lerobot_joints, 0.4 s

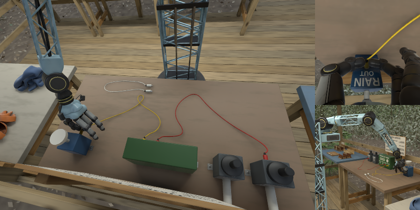R joints 52 80 24 73 -15 13 -124, 779 -462 52, 42 3 -91, 4 100 5, 7, tips 0 -18 159, 30 95 176, 0 12 160, -30 95 177. Torso joints 814. Camera 967 38 698, -48 -17 -86, -13 98 -13
{"j1.pos": 52.2, "j2.pos": 80.4, "j3.pos": 23.7, "j4.pos": 72.6, "j5.pos": -14.5, "j6.pos": 13.1, "j7.pos": -124.3, "grip.pos": 4, "thumb_x.pos": 0.0, "thumb_y.pos": -17.5, "thumb_z.pos": 158.6, "index_x.pos": 30.3, "index_y.pos": 95.1, "index_z.pos": 175.8, "middle_x.pos": 0.0, "middle_y.pos": 12.4, "middle_z.pos": 160.4, "ring_x.pos": -30.3, "ring_y.pos": 94.6, "ring_z.pos": 176.6, "t1.pos": 814.0}

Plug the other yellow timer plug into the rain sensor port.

{"j1.pos": 51.6, "j2.pos": 80.8, "j3.pos": 23.8, "j4.pos": 71.4, "j5.pos": -14.5, "j6.pos": 13.6, "j7.pos": -124.1, "grip.pos": 0, "thumb_x.pos": 0.0, "thumb_y.pos": 0.3, "thumb_z.pos": 145.8, "index_x.pos": 30.3, "index_y.pos": 95.0, "index_z.pos": 175.9, "middle_x.pos": 0.0, "middle_y.pos": -12.8, "middle_z.pos": 143.3, "ring_x.pos": -30.3, "ring_y.pos": 94.3, "ring_z.pos": 176.7, "t1.pos": 814.0}
